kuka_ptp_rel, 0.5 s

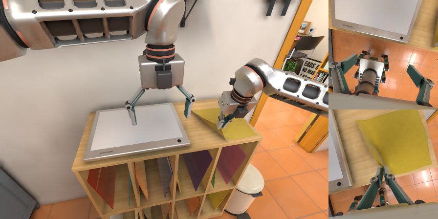R joints 79 60 -68 115 -145 111 19, 573 -348 932, 31 -2 -95, -6 -100 0, 6. L joints 119 -2 -93 78 -102 112 -137, 489 -77 1072, 0 0 -100, 0 -100 0, 144. Torso joints 249. Camera 151 -17 1351, 80 -16 -58, -20 -98 0

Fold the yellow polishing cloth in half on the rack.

R: PTP_REL {A1 -1.06, A2 8.32, A3 2.24, A4 -3.09, A5 5.29, A6 -4.03, A7 -8.45}
R: GRIP(6.2)
L: PTP_REL {A1 -0.02, A2 0.08, A3 0.00, A4 0.04, A5 0.00, A6 -0.02, A7 -0.03}
